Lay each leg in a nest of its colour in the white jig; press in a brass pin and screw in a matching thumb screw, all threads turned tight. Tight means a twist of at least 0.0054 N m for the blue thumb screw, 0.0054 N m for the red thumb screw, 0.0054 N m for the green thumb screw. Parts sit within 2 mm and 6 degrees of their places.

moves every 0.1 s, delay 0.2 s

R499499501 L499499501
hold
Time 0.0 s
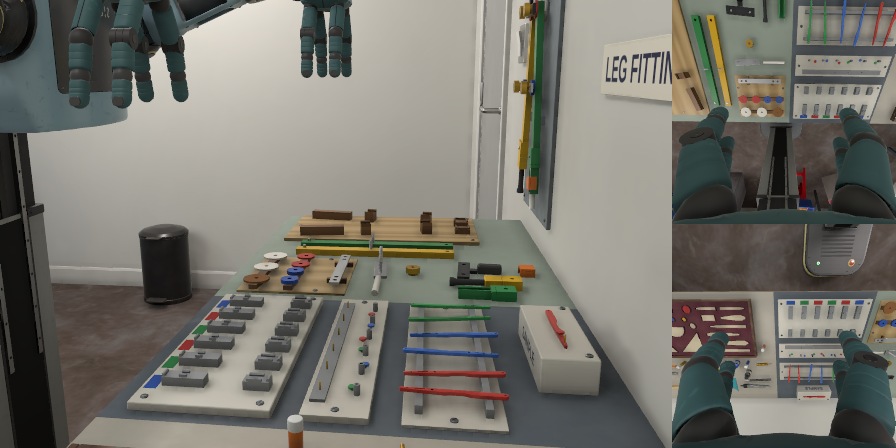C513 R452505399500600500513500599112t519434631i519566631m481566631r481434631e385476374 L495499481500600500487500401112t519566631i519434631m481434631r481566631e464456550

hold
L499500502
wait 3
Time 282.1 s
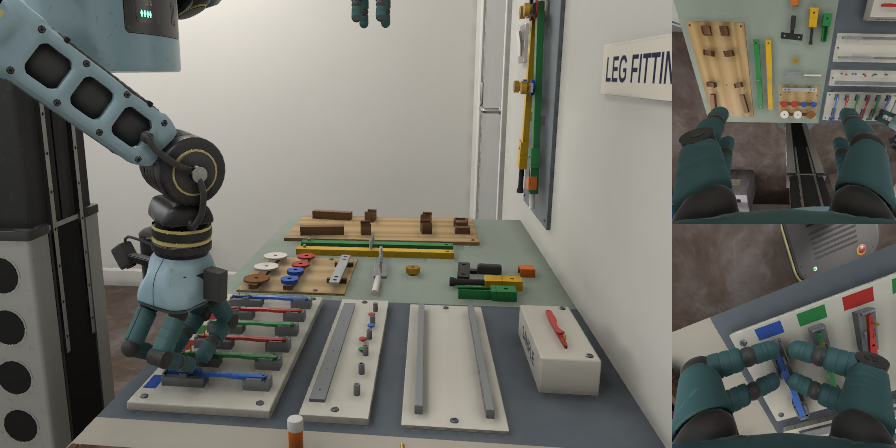C513 R456578405492600503525500597007t519488609i519512609m481512609r481488609e412472373 L512479519500600500488500401112t519566631i519434631m481434631r481566631e483438588

R504501490500425500500e506500500
R505502491499429500500
R505501494499449500500
hold
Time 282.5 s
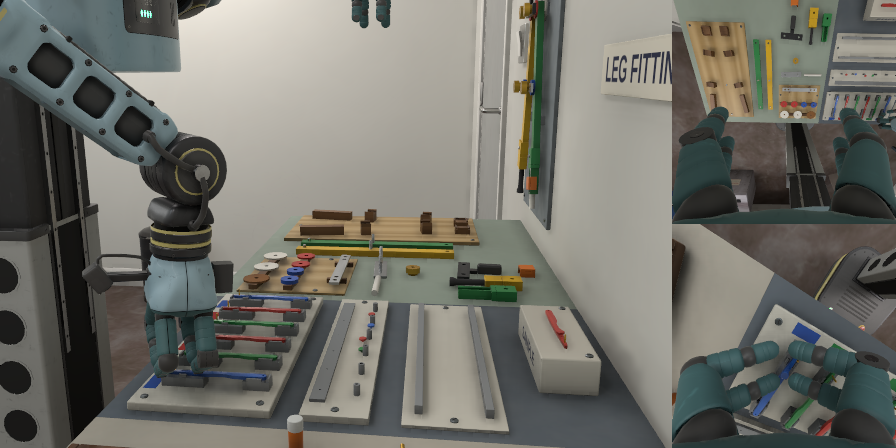C513 R457578401493600496442499581007t519488609i519512609m481512609r481488609e413472373 L512479519500600500488500401112t519566631i519434631m481434631r481566631e483438588

R500499500500490500500
hold
R499499501
hold
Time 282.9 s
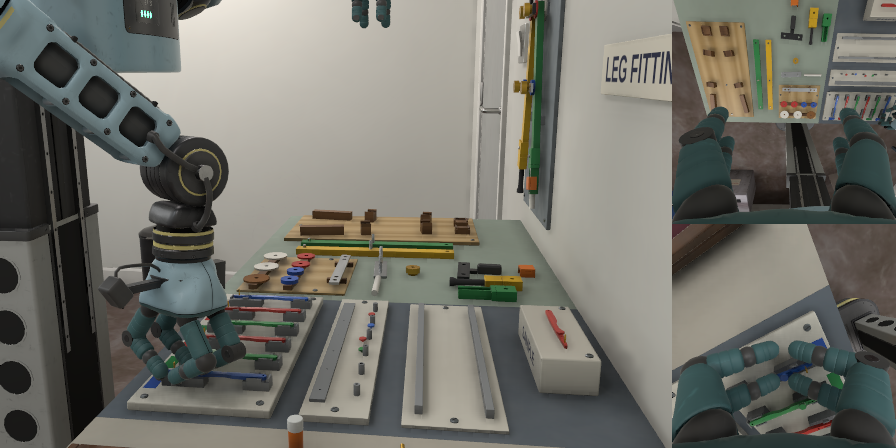C513 R458579399494600493418499557007t519488609i519512609m481512609r481488609e414472373 L513479519500600500488500401112t519566631i519434631m481434631r481566631e483438588

hold
Rt500505500i500495500m500495500r500505500
hold
hold
R499499501500505499500t500504500i500495500m500495500r500505500
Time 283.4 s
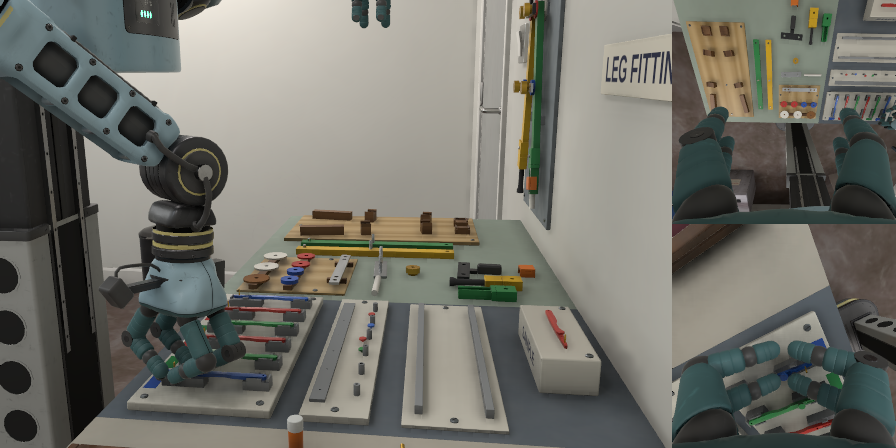C513 R458579399494600493418499557001t519492609i519509609m481509609r481491609e414472373 L513479519500600500488500401112t519566631i519434631m481434631r481566631e483438588

R497499504500525500500t500501500i500498499m500498499r500502499
R494500507500548500500t500501499m500498498r500502498
R494500510500565500500t500500499i500499498
R495500511500572500500
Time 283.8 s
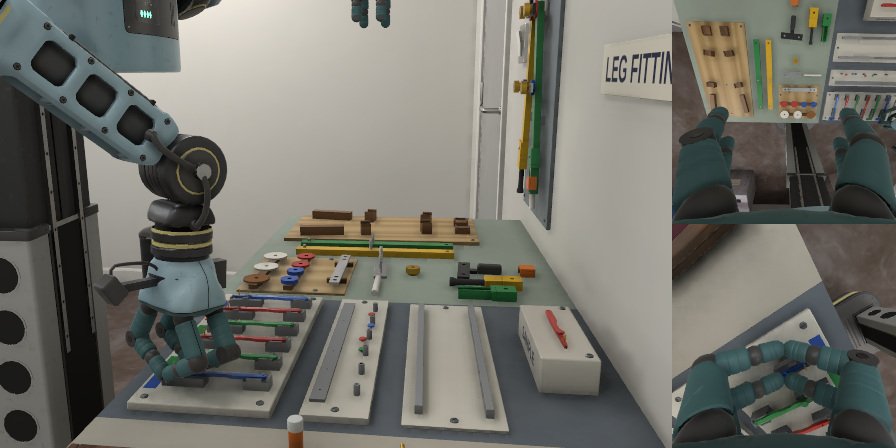C513 R457578400493600495434499575000t519493609i519507609m481508610r481492610e413472373 L512479519500600500488500401112t519566631i519434631m481434631r481566631e483438588

R497500512500574500500
R499499513500575501500
R502499513500575501500
R505499512500575501500
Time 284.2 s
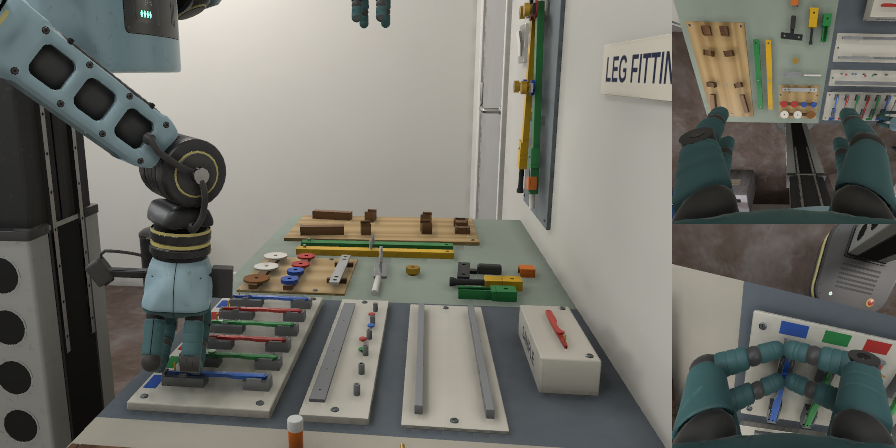C513 R456579404492600501513500599000t519493609i519507608m481508609r481492609e413472373 L512479519500600500488500401112t519566631i519434631m481434631r481566631e483438588

R507500510500575500500
R508500508500571500500
R506500505500550500500t500499500i500500499m500499499r500501499
R503499503500527500500t500497500i500503500m500502500r500498500
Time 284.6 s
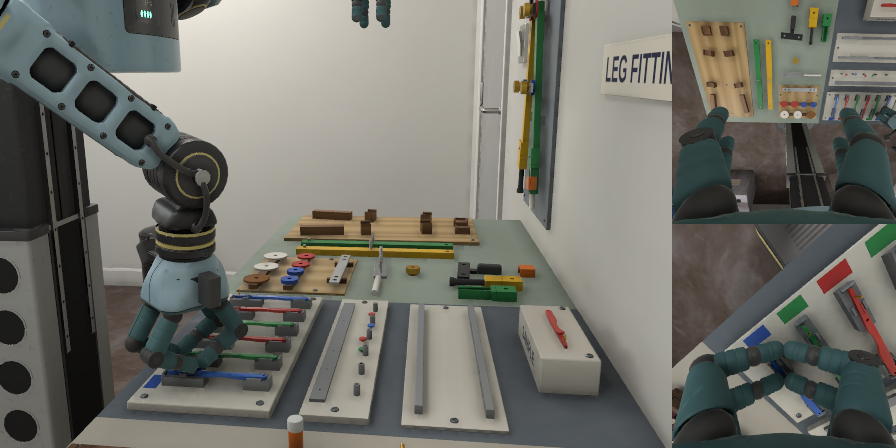C513 R458579408495600507584500554000t519493609i519507608m481508609r481492609e413473373 L513479519500600500488500401112t519566631i519434631m481434631r481566631e483438588

Rt500495500i500505500m500504500r500496500
hold
hold
R498500500500496500500
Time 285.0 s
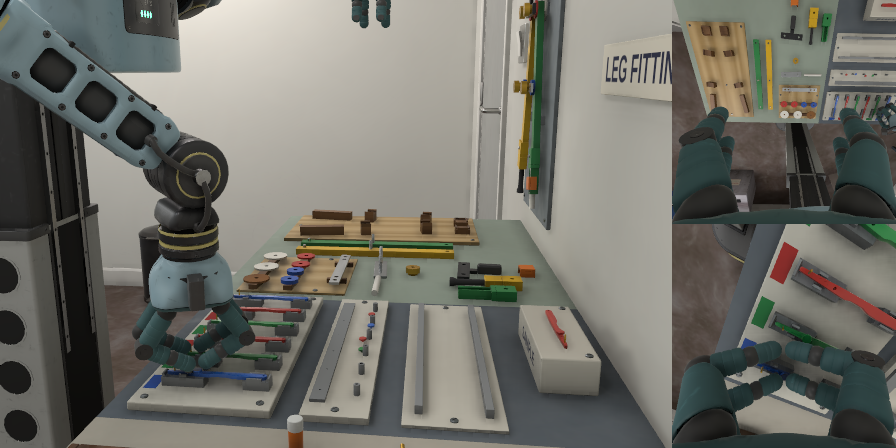C513 R459578408497600508594500533005t519489609i519511608m481511609r481489609e413473373 L513479519500600500488500401112t519566631i519434631m481434631r481566631e483438588

R495499499500475500500
R492497496500452500500
R491496494500435499500
R492497492500428499500
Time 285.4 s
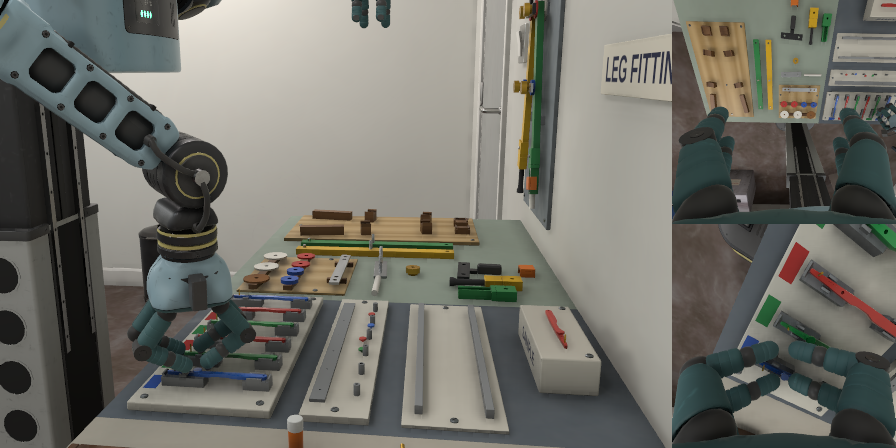C513 R458578407494600507578500562008t519488609i519512609m481512609r481488609e413472373 L513479519500600500488500401112t519566631i519434631m481434631r481566631e483438588

R494498490500426500500
R496499489500425500500
R499500489500425500500
R501501489499425500500e505500500
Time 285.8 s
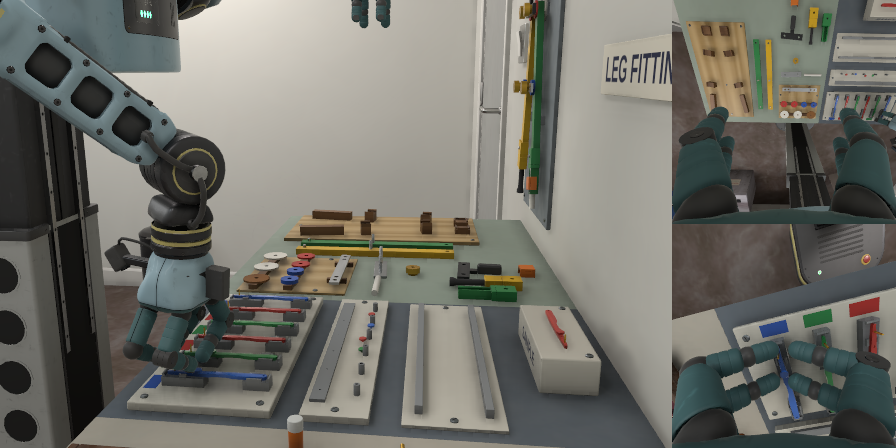C513 R456578404492600502514499599008t519488609i519512609m481512609r481488609e412472373 L512479519500600500488500401112t519566631i519434631m481434631r481566631e483438588

R504502490499425500500
R506501491499429500500t500505500i500496500m500495500r500505500
R504501494500450500500
R502500497500473500500i500496500m500495500r500505500
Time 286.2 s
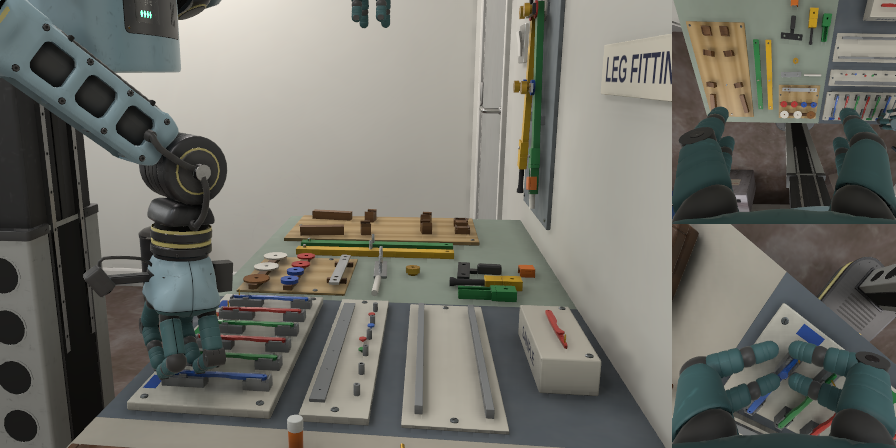C513 R457578400493600495434500575006t519489609i519511608m481511609r481489609e413472373 L513479519500600500488500401112t519566631i519434631m481434631r481566631e483438588

Rt500505500i500496500m500495500r500505500
Rt500502501m500499500r500501500
R499500501t500500499i500499499m500497498r500502498
R498500501500504500500
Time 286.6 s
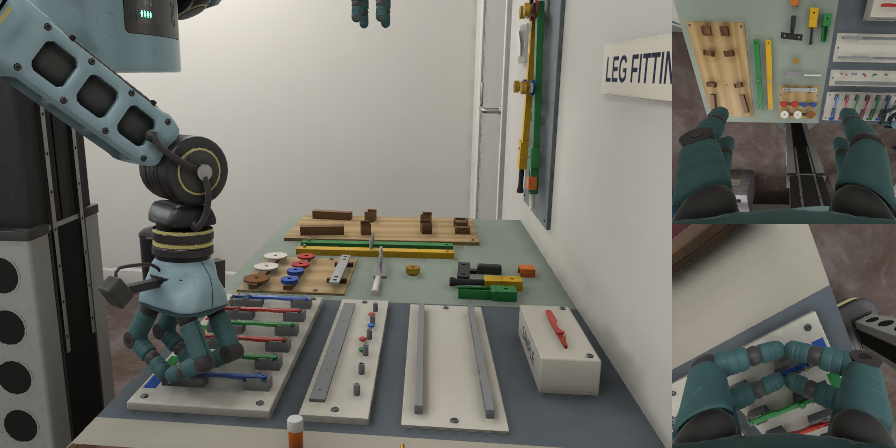C513 R458578399495600493418500557000t519494610i519507609m481508610r481492610e413472373 L512479519500600500488500401112t519566631i519434631m481434631r481566631e483438588

R496500504500525500500
R494500507500548500500m500498498r500503498
R493500510500565500500
R494500512500572500500
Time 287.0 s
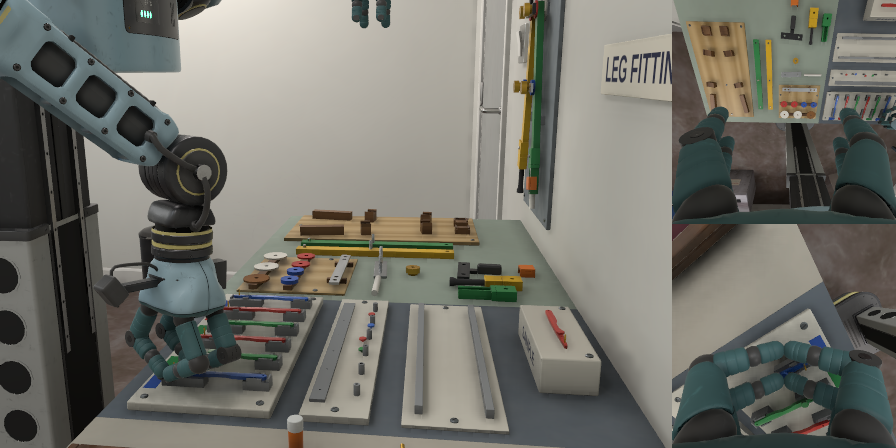C513 R457578400494600495433500575000t519493608i519507608m481508609r481492609e413472373 L513479519500600500488500401112t519566631i519434631m481434631r481566631e483438588

R497500513500574501500
R500500513500575501500
R502500512500575501500
R504500511500575500500
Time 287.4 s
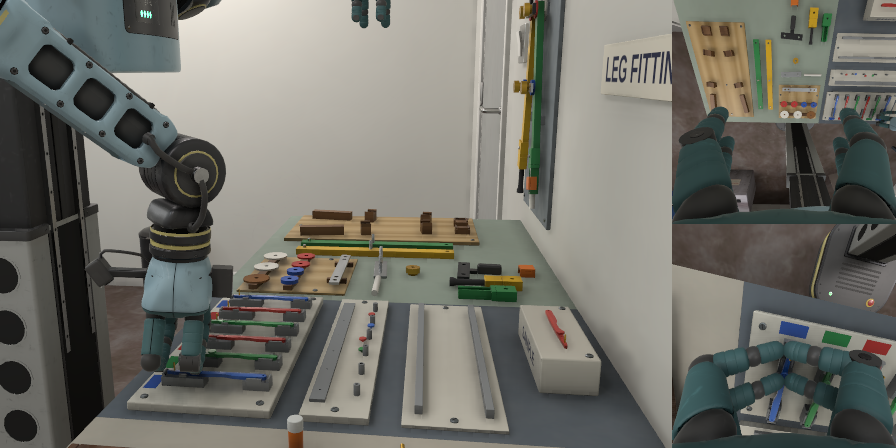C513 R456579404491600501513500599000t519493608i519507608m481508609r481492609e413472373 L512479519500600500488500401112t519566631i519434631m481434631r481566631e483438588

R507500510500575500500
R508500508500571500500
R506500506500551500500t500499500i500501500m500499499r500501499
Rt500497501i500503501m500502500r500498500
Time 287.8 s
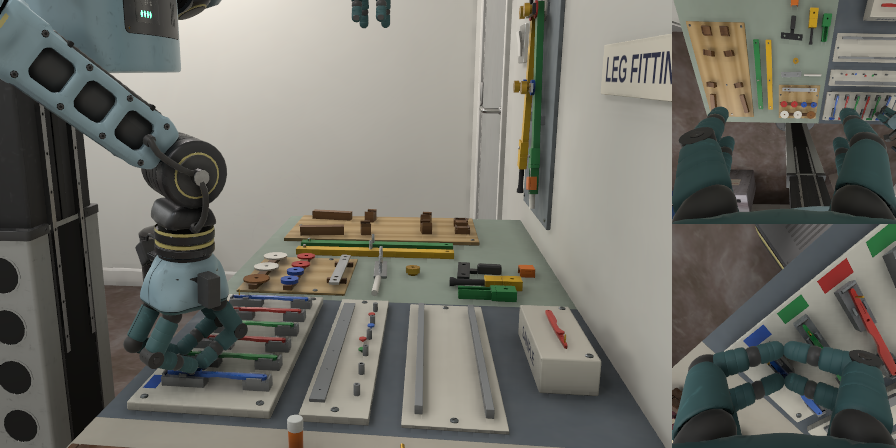C513 R458579408495600507584500554000t519493608i519507608m481508609r481492609e413473373 L513479519500600500488500401112t519566631i519434631m481434631r481566631e483438588

Rt500495501i500504501m500504500r500496500
Ri500504501r500495500
Rr500497500
R499499500500496500500
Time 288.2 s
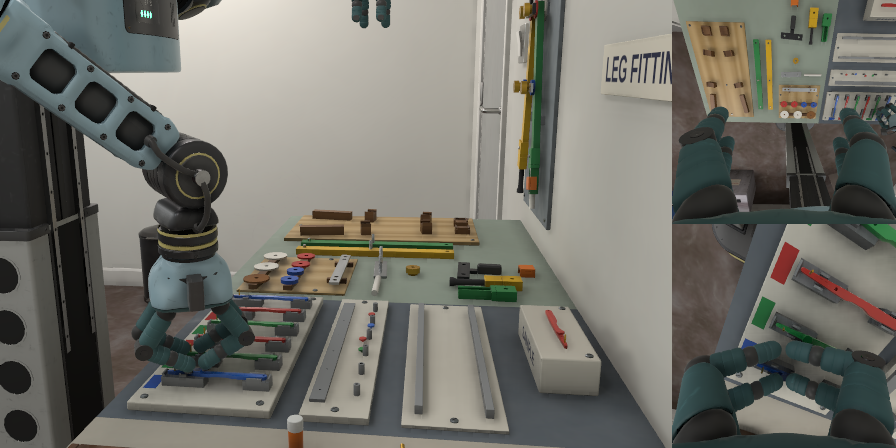C513 R459579408497600508594500533006t519489609i519511609m481511609r481490609e413473373 L513479519500600500488500401112t519566631i519434631m481434631r481566631e483438588

R496498498500476500500
R493497496500452500500
R491496494500435500500
R491497492500428500500
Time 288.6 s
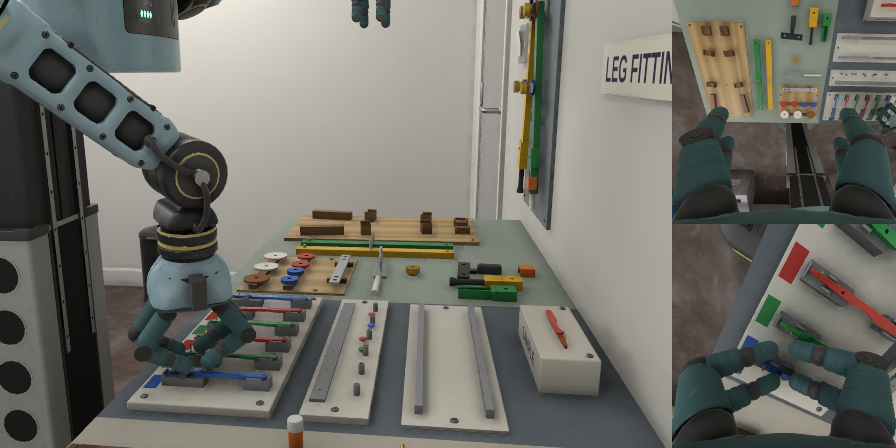C513 R458578408495600507584500554008t519488609i519512609m481512609r481488609e413473373 L513479519500600500488500401112t519566631i519434631m481434631r481566631e483438588

R493498490500426500500
R496499489500425500500
R499500488500425500500e504497499
R502501489500425500500
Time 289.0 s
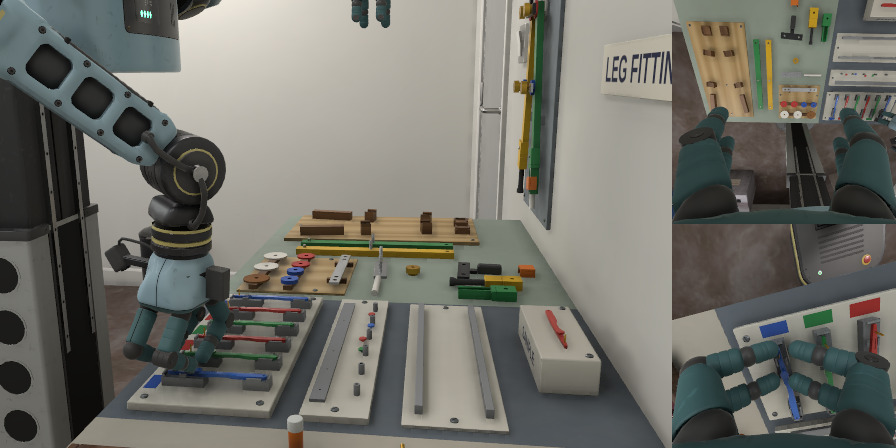C513 R456578404491600501503500600008t519488609i519512609m481512609r481488609e412472373 L512479519500600500488500401112t519566631i519434631m481434631r481566631e483438588

R504501490500425500500
R505502491499429500500
R504501494499450500500
R502500497499473500500
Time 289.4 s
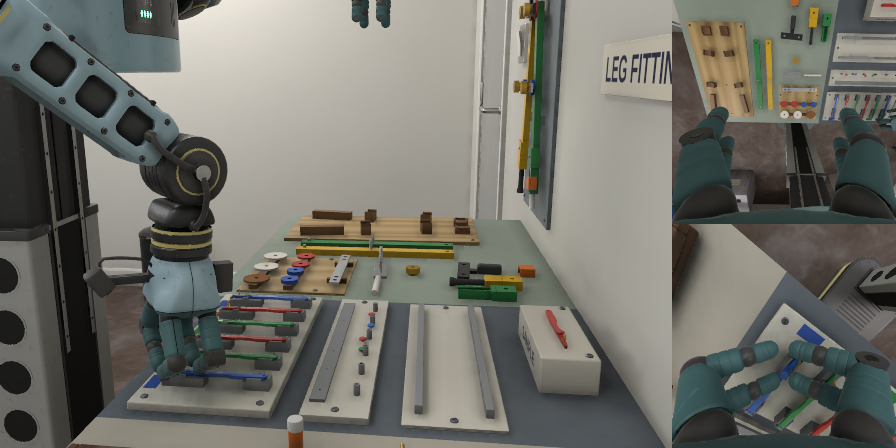C513 R457578400493600495433499575008t519488609i519512609m481512609r481488609e413472373 L513479519500600500488500401112t519566631i519434631m481434631r481566631e483438588

hold
hold
hold
hold
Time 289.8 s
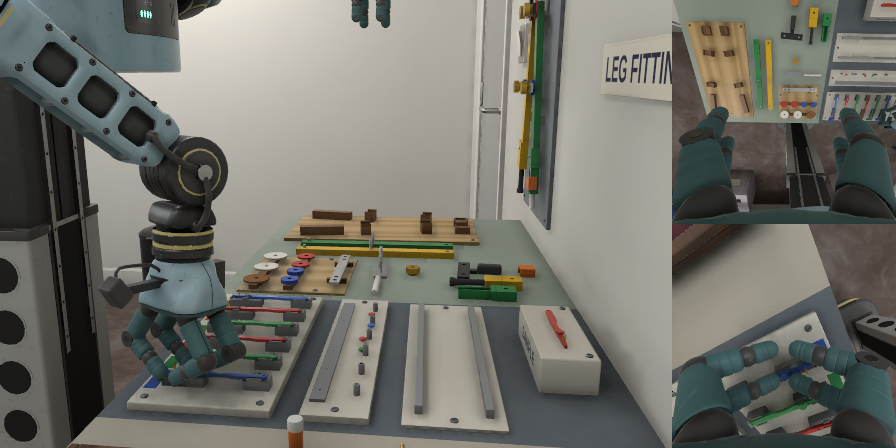C513 R458579399495600493418500557008t519488609i519512609m481512609r481488609e414472373 L513479519500600500488500401112t519566631i519434631m481434631r481566631e483438588

Rt500505500i500495500m500495500r500505500
R499499502
Rt500505500i500495500m500495500r500505500
R499499502501504500500t500505500i500495500m500495500r500505500
R497499504501524500500t500501499i500498498m500498498r500502498
R494500507500548500500t500502497i500496496m500496496r500504496
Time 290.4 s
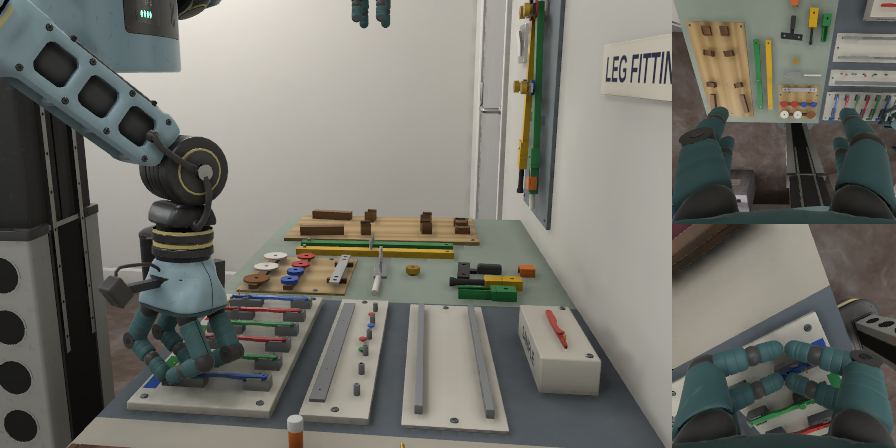C513 R458578399495600493418500557000t519493609i519507609m481508609r481492609e413472373 L513479519500600500488500401112t519566631i519434631m481434631r481566631e483438588

R493500510500565500500t500500498i500498497m500498497r500502497
R494500512500572500500i500499499
R497499512500574500500
R499499513500575501500
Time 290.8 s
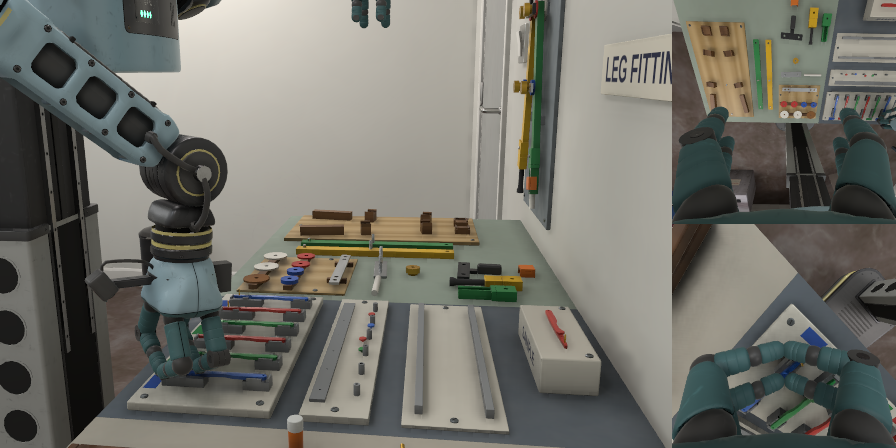C513 R456579402492600497459500591000t519493608i519506608m481508609r481492609e413472373 L513479519500600500488500401112t519566631i519434631m481434631r481566631e483438588

R502499512500575501500t500501500
R504500512500575500500
R507500510500575500500
R508499509500571500500
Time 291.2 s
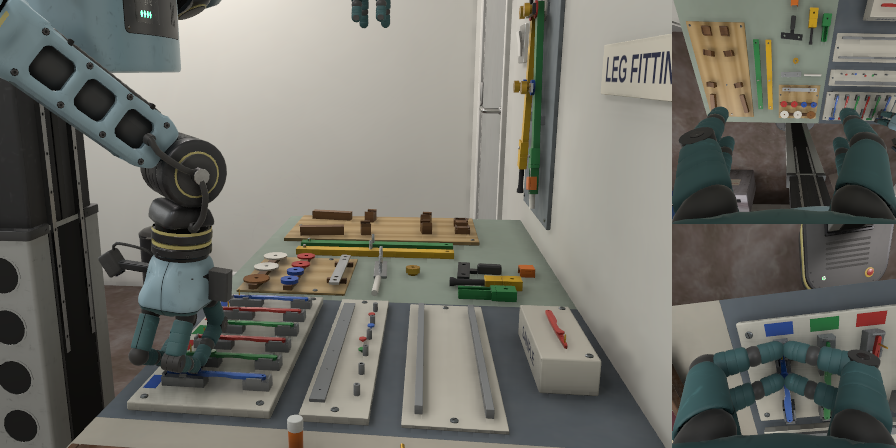C513 R457578406492600504544500590000t519493608i519507608m481508609r481492609e413472373 L512479519500600500488500401112t519566631i519434631m481434631r481566631e483438588

R506499506500551500500t500499500i500500499m500499499r500501499
Rt500497500i500503500m500502500r500498500
Rt500495500i500505500m500504500r500496500
Ri500505501r500496501
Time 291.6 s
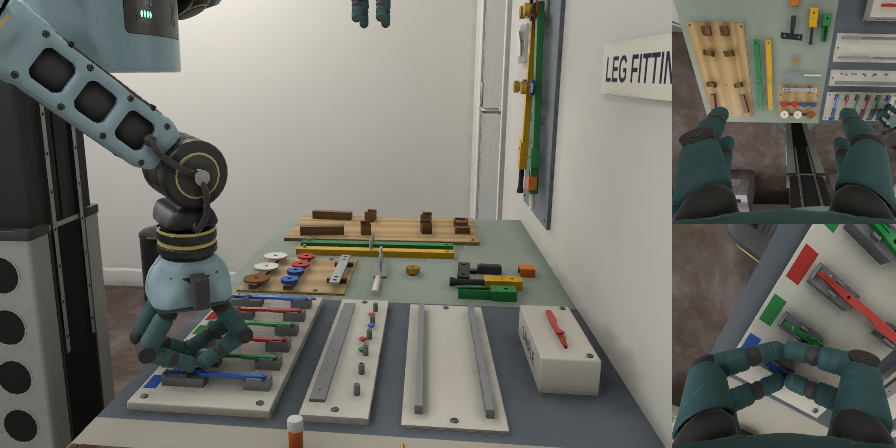C513 R459578408496600508593500537000t519493609i519507608m481508609r481492609e413473373 L513479519500600500488500401112t519566631i519434631m481434631r481566631e483438588

hold
hold
Rr500499500
R499499500500496500500
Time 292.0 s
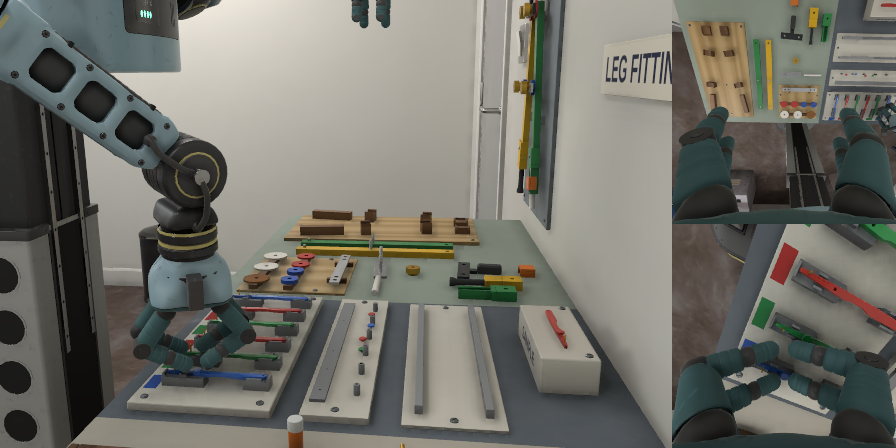C513 R459578408497600508594500533007t519488609i519512609m481512609r481489609e413473373 L513479519500600500488500401112t519566631i519434631m481434631r481566631e483438588

R496498498500476500500
R493497496500453500500
R491497494500435500500
R491498492500428500500
R493498490500426500500
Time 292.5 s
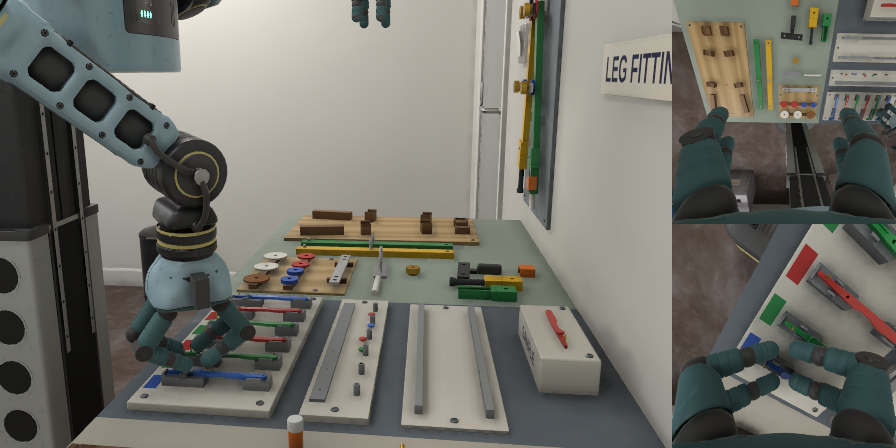C513 R458578407494600507572500570008t519488609i519512609m481512609r481488609e413472373 L513479519500600500488500401112t519566631i519434631m481434631r481566631e483438588

R496499489500425500500
R499500489500425500500
R501501489500425500500
R504501490500425500500e506500500
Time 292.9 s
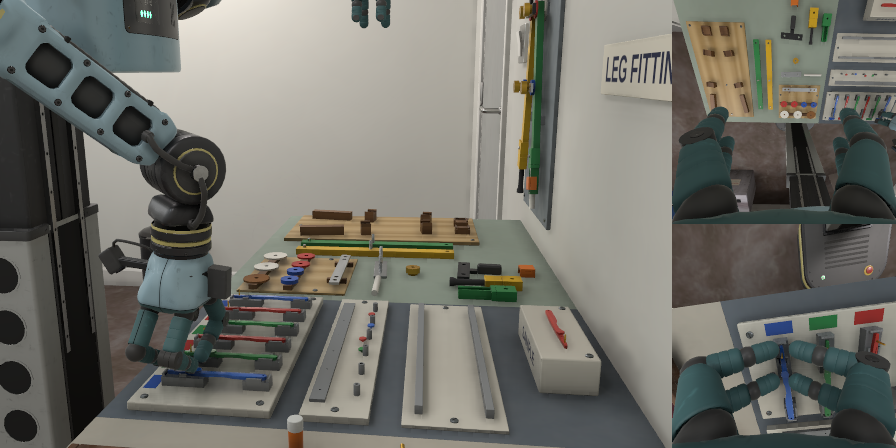C513 R456578404491600501504499600008t519488609i519512609m481512609r481488609e412472373 L512479519500600500488500401112t519566631i519434631m481434631r481566631e483438588

R505501491500429500500t500505500i500495500m500495500r500505500
R505501494499449499500
Ri500495500r500505500
Rt500505500i500495500m500495500r500505500
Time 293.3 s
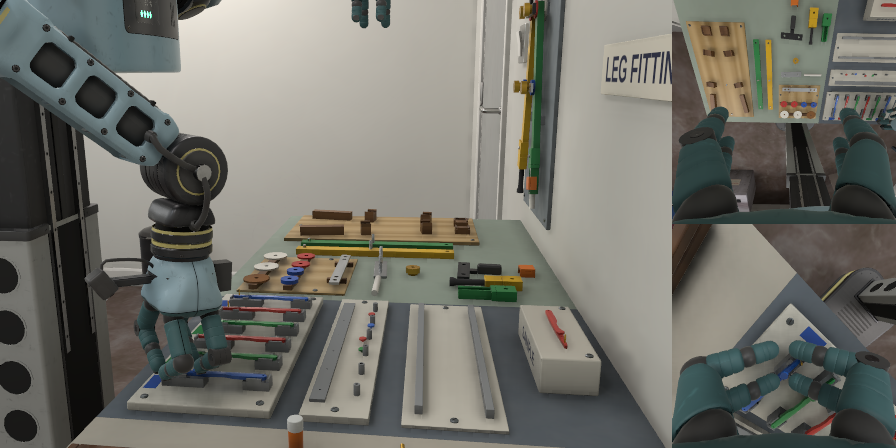C513 R458578400494600494423499564002t519491609i519509609m481509609r481491609e413472373 L513479519500600500488500401112t519566631i519434631m481434631r481566631e483438588

R499499501500498500500t500501500i500498499m500499499r500502499
Rt500501498i500497497m500496497r500504497
R499500502500504500500t500500499i500498498m500498498r500502498
R497500504500524500500r500502498
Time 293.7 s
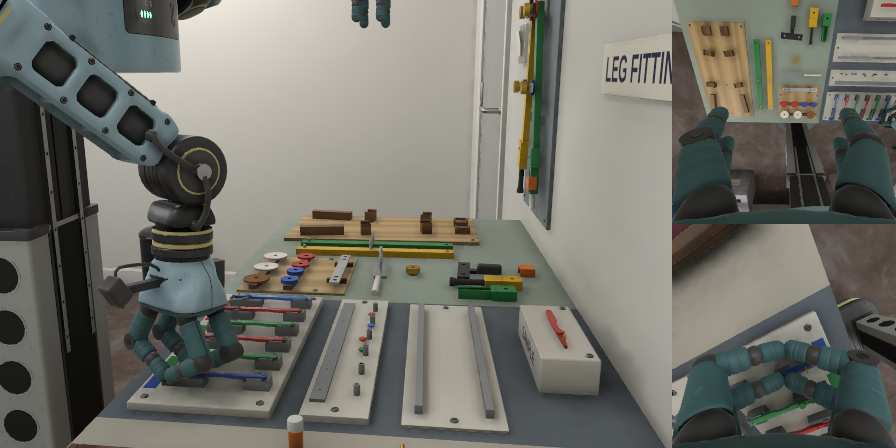C513 R458578399495600493418500557000t519494609i519507610m481508610r481492610e413472373 L512479519500600500488500401112t519566631i519434631m481434631r481566631e483438588

R494499507500548500500i500499499
R493499510500565500500
R494499512500572500500
R497500513500574500500
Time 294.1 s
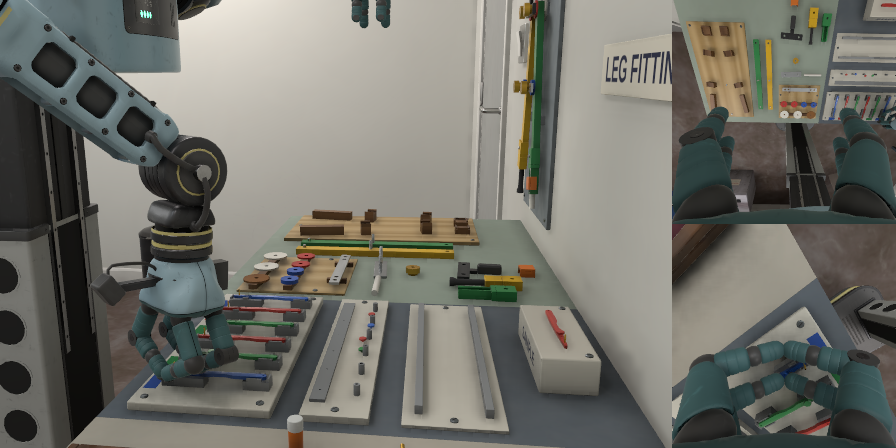C513 R457578401493600495441500581000t519493609i519507609m481508609r481492609e413472373 L513479519500600500488500401112t519566631i519434631m481434631r481566631e483438588

R499500512500571501500
R500500509500551501500t500499500i500500499m500499499r500501499
Rt500497501i500503500m500502500r500498500
R499499502500510500500t500495500i500505500m500504500r500496500
